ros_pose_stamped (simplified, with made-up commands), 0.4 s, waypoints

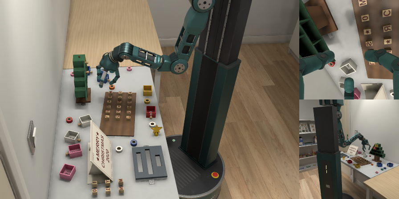R 419 -275 173, 26 -14 -95, -7 98 -17, 58, tips 0 -37 153, 33 19 152, -32 19 153. Base. Camera 1169 900 1228, -51 -56 -64, -76 65 4
pose: {position: {x: 0.4194, y: -0.2753, z: 0.1733}, orientation: {x: -0.047, y: 0.987, z: -0.078, w: 0.130}}
gripper: {position: 0.0584}
thumb: {thumb_x: 0.0000, thumb_y: -0.0369, thumb_z: 0.1526}
index: {index_x: 0.0330, index_y: 0.0190, index_z: 0.1523}
middle: {middle_x: -0.0325, middle_y: 0.0188, middle_z: 0.1528}
base: {forward: 0.0000, left: 0.0000, turn_left: 0.000}

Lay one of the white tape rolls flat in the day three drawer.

pose: {position: {x: 0.4563, y: -0.1756, z: 0.1464}, orientation: {x: -0.025, y: 0.993, z: -0.023, w: 0.110}}
gripper: {position: 0.0483}
thumb: {thumb_x: 0.0000, thumb_y: -0.0328, thumb_z: 0.1526}
index: {index_x: 0.0286, index_y: 0.0167, index_z: 0.1525}
middle: {middle_x: -0.0285, middle_y: 0.0170, middle_z: 0.1528}
base: {forward: 0.0001, left: 0.0000, turn_left: 0.000}
